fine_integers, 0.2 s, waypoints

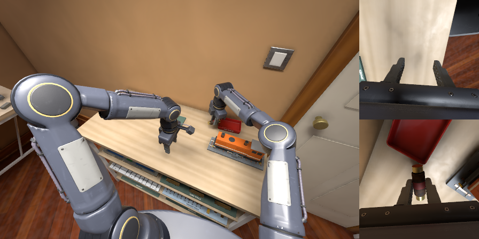R 662 -31 66, 6 3 -100, -88 -48 -7, 24. L 410 152 116, 0 0 -100, -98 19 0, 57. Base. Camera 52 20 682, 67 17 -72, 25 -97 0
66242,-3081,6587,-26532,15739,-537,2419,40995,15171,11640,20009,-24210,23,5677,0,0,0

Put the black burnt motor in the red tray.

70509,-12582,6780,-20404,22429,-1785,4,40981,15110,11680,20178,-24061,59,5677,36,-29,4
